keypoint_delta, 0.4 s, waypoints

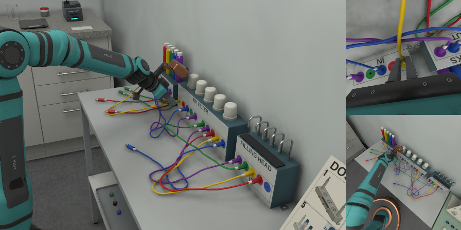R 10 642 1351, 62 71 34, -39 -11 92, 13. Camera 710, 1 46 89, 100 -2 0

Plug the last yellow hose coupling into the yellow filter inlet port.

R513503510502494507512498484
